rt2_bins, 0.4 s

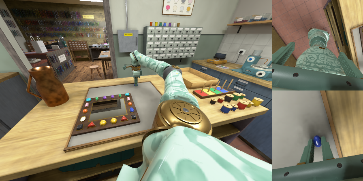R 341 -686 1089, 0 -1 -100, 49 -87 1, 18. L 337 90 1392, 0 0 -100, 0 -100 0, 110. Base. Head -68 32. Camera 90 -83 1427, 33 -79 -52, -92 -38 0

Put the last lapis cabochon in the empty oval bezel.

0 128 130 134 128 128 127 255 128 128 128 128 128 128 0 128 128 128 128 128
